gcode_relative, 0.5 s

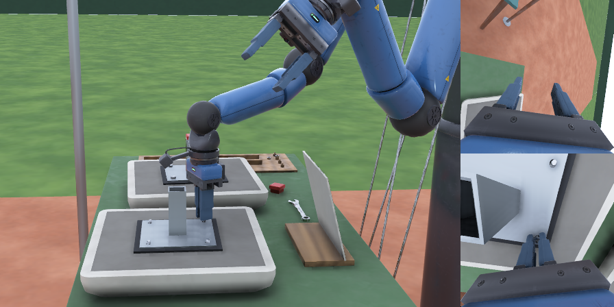R 556 -11 96, -1 0 -100, 19 -98 0, 12. L 552 388 475, 72 26 -64, 69 -17 71, 60. Base. Camera 872 1318 587, -26 -93 -25, -96 27 1

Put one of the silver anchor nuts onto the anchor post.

T1 G91 G1 X0.0 Y-0.2 Z-4.2 A-0.1 B-0.1 C-23.0 S0.0
